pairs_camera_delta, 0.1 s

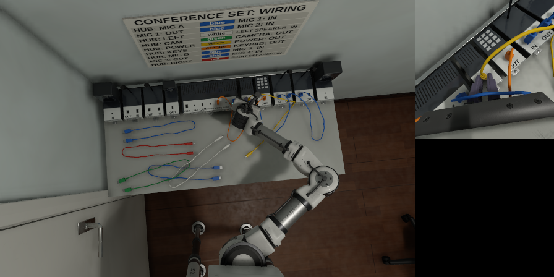R 182 -170 1289, 23 -43 87, 91 41 -4, 11. Base. Camera 1319, 0 -13 -99

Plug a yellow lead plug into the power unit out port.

position x=+0 y=+2 z=+6 rotation rx=-0.3 ry=+0.1 rz=+0.0 grip=-11 | base forward=+0 left=+0 turn_left=+0.0
